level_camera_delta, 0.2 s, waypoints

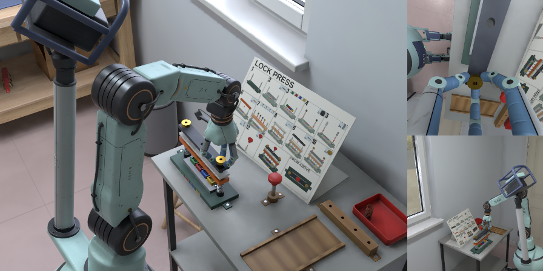R 45 1026 1079, 0 100 0, 97 0 26, 23, tips 0 -20 146, 17 10 146, -17 10 146. Base. Camera 1990, 0 65 76, 100 0 0

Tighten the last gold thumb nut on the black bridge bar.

R500500501501609500486t500509496i486493494m512491493 B500500500
